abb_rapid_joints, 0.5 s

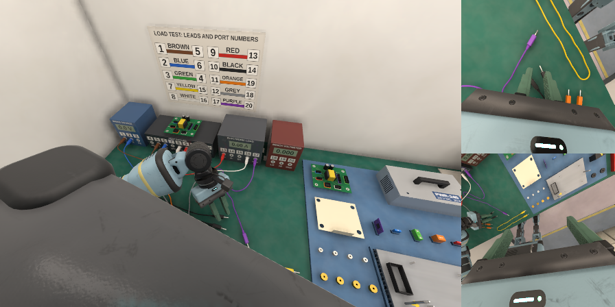R joints 130 43 -75 104 -61 115 -110, 377 -210 494, 0 0 -100, 0 -100 0, 110. L joints 32 41 -33 117 74 -95 -68, 321 174 72, -21 -44 -87, -90 44 0, 24. Torso joints 493. Base. Head 28 47. Camera 117 37 616, 60 31 -73, 46 -89 0
T_ROB_R: MoveAbsJ [129.6,42.7,-75.4,103.5,-61.4,115.3,-110.2], vmax, fine, tool0;
T_ROB_R: g_MoveTo 110.0;
T_ROB_L: MoveAbsJ [31.6,40.9,-32.8,117.0,73.9,-94.6,-67.9], vmax, fine, tool0;
T_ROB_L: g_MoveTo 23.8;
Set_torso [493.0];
Set_base [0.0,0.0,0.0];
Set_head [27.5,47.1];

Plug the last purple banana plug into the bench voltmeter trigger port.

T_ROB_R: MoveAbsJ [129.6,42.6,-75.4,103.5,-61.4,115.3,-110.1], vmax, fine, tool0;
T_ROB_L: MoveAbsJ [42.1,28.8,-48.2,109.6,71.0,-98.9,-75.0], vmax, fine, tool0;
